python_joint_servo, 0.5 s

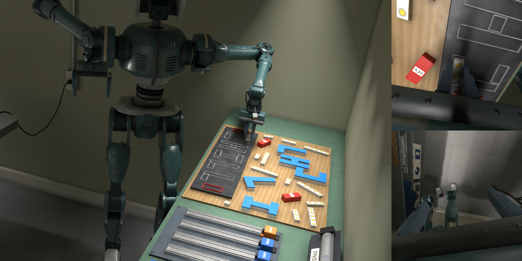R joints -30 133 38 110 -56 78 -138, 406 -264 288, 0 0 -100, 0 -100 0, 110. L joints 85 108 -109 129 -104 71 -3, 236 437 53, -1 0 -100, -44 -90 0, 17. Torso joints 451. Base. Camera 2158 -255 977, -89 20 -42, 17 98 12
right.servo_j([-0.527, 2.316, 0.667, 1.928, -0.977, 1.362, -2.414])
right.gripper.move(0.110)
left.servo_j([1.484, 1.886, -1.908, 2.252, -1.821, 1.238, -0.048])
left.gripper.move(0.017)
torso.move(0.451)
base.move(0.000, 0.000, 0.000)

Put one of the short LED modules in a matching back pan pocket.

right.servo_j([-0.527, 2.315, 0.667, 1.929, -0.977, 1.362, -2.414])
left.servo_j([1.467, 1.871, -1.929, 2.242, -1.846, 1.212, -0.027])
left.gripper.move(0.011)
